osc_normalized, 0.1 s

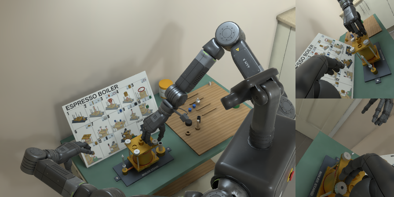R 444 -85 157, 2 3 -100, 51 86 3, 26, tips 15 27 124, 23 68 125, 6 67 125, -10 40 66, -21 39 60. L 596 195 208, -4 -28 -96, 10 95 -28, 96, tips 15 12 123, 21 -106 124, 4 -106 125, -13 -107 122, -28 -104 102. Base. Camera -147 727 1281, 45 -60 -66, -83 -56 -6

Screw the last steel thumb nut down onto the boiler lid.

[0.001, -0.002, 0.001, -0.001, -0.004, 0.062, 0.46, 0.000, 0.000, 0.000, 0.000, 0.000, 0.000, 0.000, 0.000, 0.000, 0.000, 0.000, 0.000, 0.000, 0.000, 0.000, 0.000, -0.003, 0.000, 0.000, 0.000, 0.000, -1.00, 0.000, 0.000, 0.000, 0.000, 0.000, 0.000, 0.000, 0.000, 0.000, 0.000, 0.000, 0.000, 0.000, 0.000, 0.000, 0.000, 0.000, 0.000]
